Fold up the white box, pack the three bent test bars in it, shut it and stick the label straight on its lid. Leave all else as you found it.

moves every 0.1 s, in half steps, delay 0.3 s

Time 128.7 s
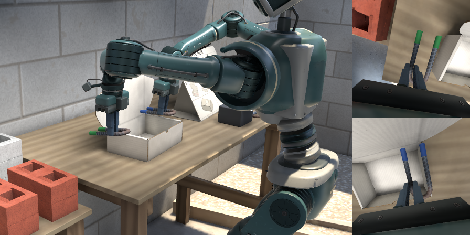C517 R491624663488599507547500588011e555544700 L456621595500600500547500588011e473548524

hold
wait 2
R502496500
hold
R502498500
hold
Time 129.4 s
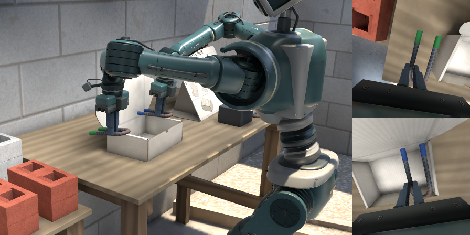C517 R490624661487599507547500588011e553544699 L456621595500600500547500588011e473548524

hold
R498526498
R498554498
R498568498
R498566500
R498566498
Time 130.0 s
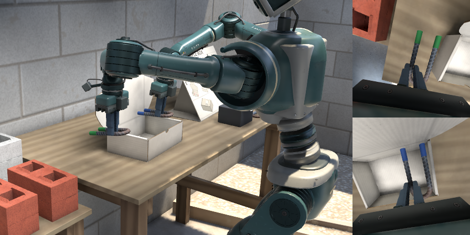C517 R490626661487599507547500588011e553545699 L456621595500600500547500588011e473548524

R500564500
R500550500
R500536500
R500524500
R502518500500500500511
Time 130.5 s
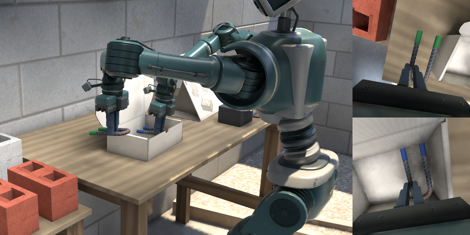C517 R490644661488599507547500588011e549555697 L456621595500600500547500588011e473548524

R502510500
hold
hold
hold
hold
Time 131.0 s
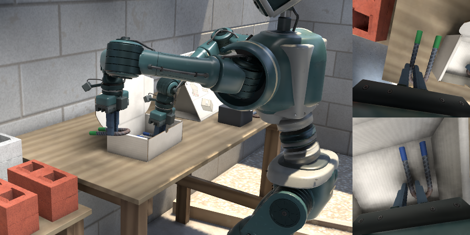C517 R490651661488599507547500588022e548559696 L456621595500600500547500588011e473548524

R502460498498512500514e502470500 L516500530502500502500
R502418498498522500500 L534502562503500505500
R504396499498526500500 L544504581503500507500
R510404502498526500500 L544504581503500505500
R524416513498526500500 L542504581505502505500e492490574
R543432528496526499500 L540504578505500505500
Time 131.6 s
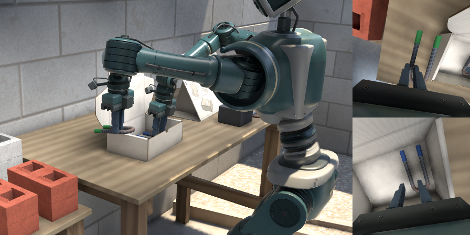C517 R490640660488599507556501583036e549554697 L460622603498600501547500588011e472547529

R564458545497526497500 L542504579505500507500
R576482553497526497500 L542504579
R581494559498526500500 L542502579503502505500
R583494559498526500500 L542502581505500505500
R583494559498526498500e588492539 L542504579505500505500
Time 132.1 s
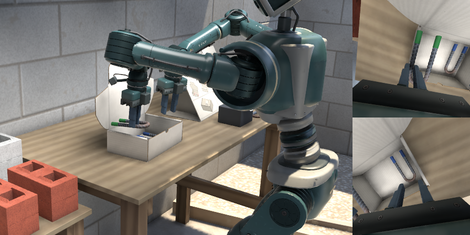C517 R500622667491599507574502568036e559542704 L471623624493600503547501588011e470546548

R581494559498526498500e591494534 L540504572503500505500
R582494557496526499500e600502532 L525500546503500505500
R581492559496526499500
R579492562498526498500 L500498500
R576494565498526498500
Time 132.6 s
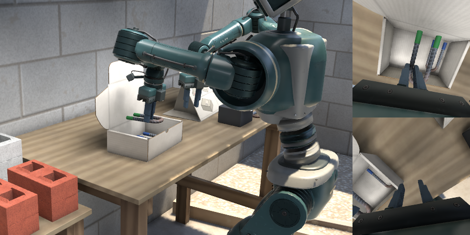C517 R522621682493599507587503548036e582540715 L482625644488599506548501588011e473547569

R572498567498526500500e607540509
R571498571498526500500
R570498572498526498500
R568496574498526498500
R568498574498526500500
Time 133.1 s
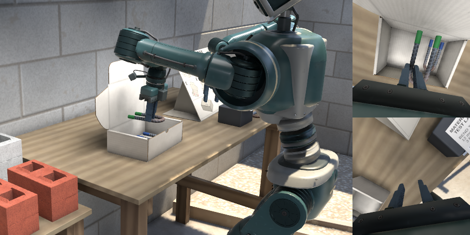C517 R542619699494600506596504526036e610546721 L482625644488599506547500588011e473547571

R568498574498526500500
R568498574498526500500
R568496574498526498500
R568498574498526498500
R567500576498526500500
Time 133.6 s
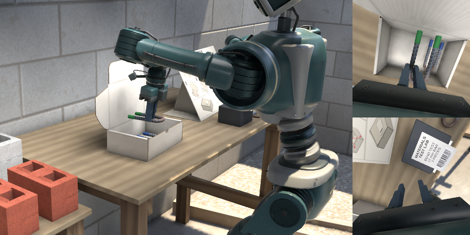C517 R560619718496600505600503503036e634557717 L482625644488599506547500588011e473547571

R563504577498526500500
R561506579498526498500
R558508580500526498500
R558510582500526500500e508512491
R558510582498526500500e503510497
